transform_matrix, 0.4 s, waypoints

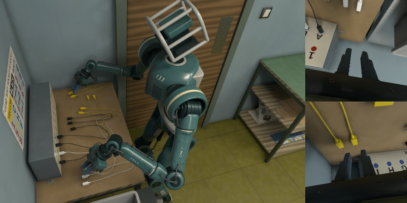R 507 -429 58, 63 18 -75, -26 96 0, 22. L 515 238 163, 67 -1 -74, 0 100 -1, 22. Base. Camera 482 843 1176, -28 -65 -70, -94 32 8
right matrix: -0.727 -0.265 0.634 0.507 -0.197 0.964 0.177 -0.429 -0.658 0.003 -0.753 0.058; gripper: 0.022
left matrix: -0.738 0.003 0.674 0.515 -0.003 1.000 -0.007 0.238 -0.674 -0.007 -0.738 0.163; gripper: 0.022
base: 0.000 0.000 0.000

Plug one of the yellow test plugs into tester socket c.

right matrix: -0.732 -0.239 0.638 0.517 -0.186 0.971 0.151 -0.424 -0.656 -0.008 -0.755 0.016
left matrix: -0.728 0.002 0.686 0.515 -0.003 1.000 -0.006 0.238 -0.686 -0.007 -0.728 0.163
base: 0.000 0.000 -0.001
